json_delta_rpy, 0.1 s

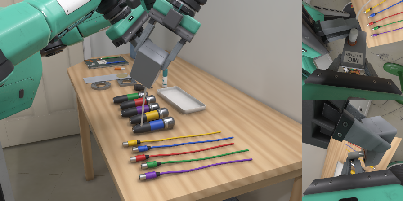R 501 231 338, 46 38 -80, -6 -89 -46, 12. L 550 157 354, -39 -37 -84, 85 20 -49, 64. Camera 893 -409 535, -48 78 -40, 85 52 0

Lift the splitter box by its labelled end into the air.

{"right": {"position": {"x": 0.1, "y": -0.4, "z": -0.2}, "grip": 0.00}, "left": {"grip": 0.49}}
